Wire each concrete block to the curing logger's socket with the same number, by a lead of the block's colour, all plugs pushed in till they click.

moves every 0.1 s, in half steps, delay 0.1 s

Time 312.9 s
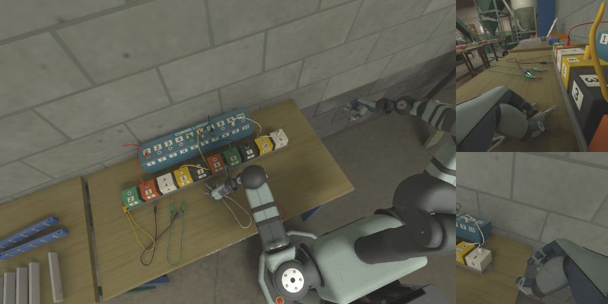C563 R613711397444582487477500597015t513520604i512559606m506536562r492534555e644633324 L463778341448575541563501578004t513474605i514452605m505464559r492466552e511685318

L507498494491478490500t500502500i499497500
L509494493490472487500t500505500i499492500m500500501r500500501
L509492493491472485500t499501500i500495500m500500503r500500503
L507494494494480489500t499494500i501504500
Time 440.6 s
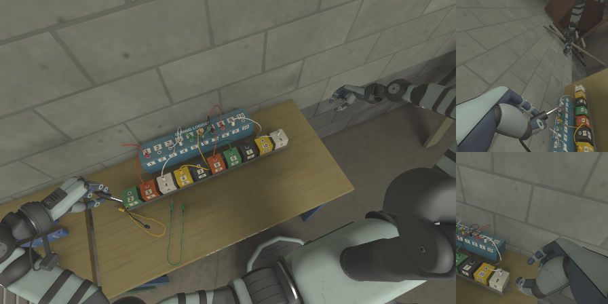C563 R588682389445582485474500597016t512519604i513559605m505536562r492534556e633606314 L423633292526592528456537418003t514472605i513450605m506462552r491464547e446633226

L602500531495520491500t501486495i503514494e512474507
L596502530493530486500t501484494i503516493e504490512
L582502527492534484500t500486495i502514495e491510516
L568504524492536484500t501489497i501510497
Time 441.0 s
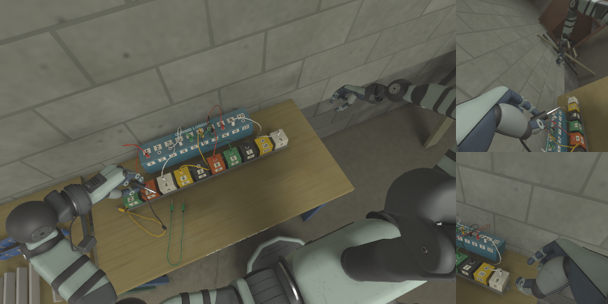C563 R589682389445582485474500597016t512519604i513559605m505536562r492534556e633606314 L444633298536591520446538425003t514472605i514451605m506462552r491464547e447631228

L561506521492536484500
L558506517493536484500
L560506518493536484500
L562506519493536486500
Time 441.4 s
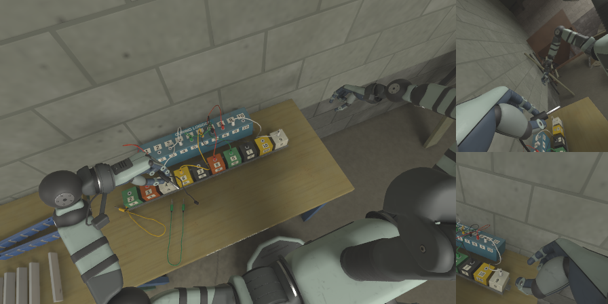C563 R588682389445582485474500597016t512519604i513559605m505536562r492534556e633606314 L457634303550587503433541438003t514472605i514450606m506462552r491464547e444637233

L565508520491536485500
L569510522491534485500
L580518526495532487500
L591526531500528489500
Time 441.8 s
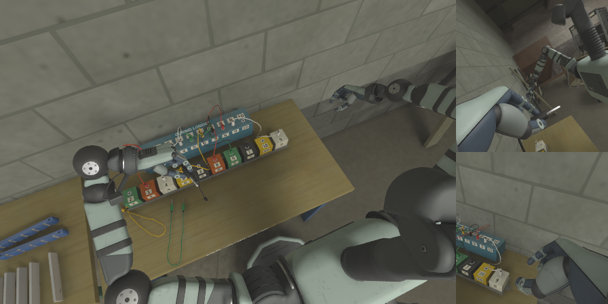C563 R588682389445582485474500597016t512519604i513559605m505536562r492534556e633606314 L471637307557580483423545454003t514472605i514450606m506462552r491464547e442642243

L589540532508518497500
L582556531516508504500
L563572526521498511500t501487496i502513495e531430493
L540584523525492512500t501488496i502512495e537428485
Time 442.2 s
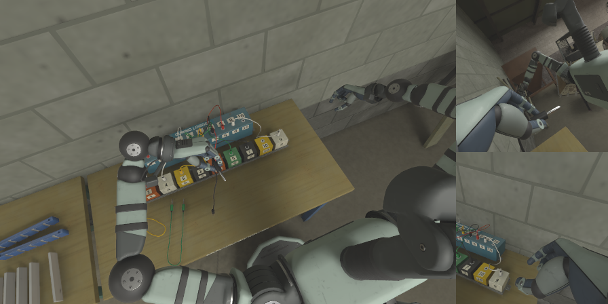C563 R588682389445582485474500597016t512519604i513559605m505536562r492534556e633606314 L489649315555582484419548467003t514472605i514450605m506462552r491464547e446633246

L518594520526488515500t501485495i502515494e538434487
L499598517525484517500t501482493i502517493
L488598519527482520500t502480492i503519492
L482592518526480521500t502478491i504520491
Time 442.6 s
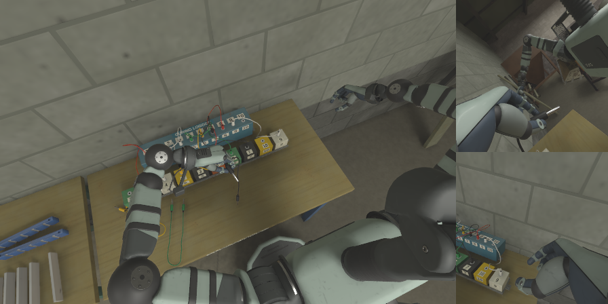C563 R589682389445582485474500597016t512519604i513559605m505536562r492534556e633606314 L491667319546589503417545467002t514472605i513451605m506462552r491464547e454621244

L478586521525478523500t502478491i504522490
L477580525524478525500
L473572528522478524500
L469568533521476524500
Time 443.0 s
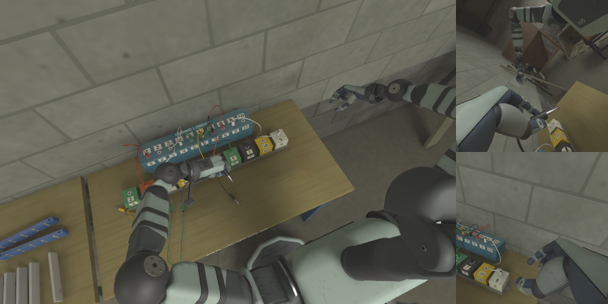C563 R589682389445582485474500597016t512519604i513559605m505536562r492534556e633606314 L485687326526593527415535460002t514471605i514451605m506462552r491464547e459615247

L465562538521476524500t502479492i503520491
L464560541520476525500t502483494i502517493
L462554545520478525500t502481493i503519492
L459550548519478527500t502479491i504520491
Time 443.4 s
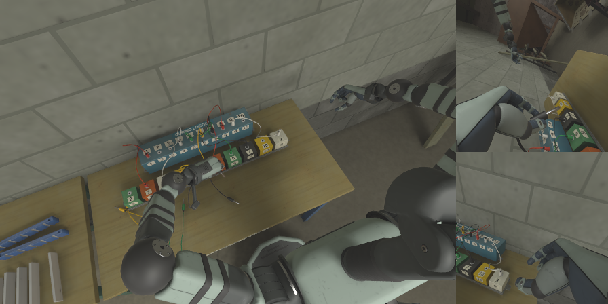C563 R588682389445582485474500597016t512519604i513559605m505536562r492534556e633606314 L476701335503591542417526450002t514471605i514451605m506462552r491464547e459616254

L455546551519478527500t502478491i504522490
L454544555519478527500
L451546556516478528500
L451550558516480530500
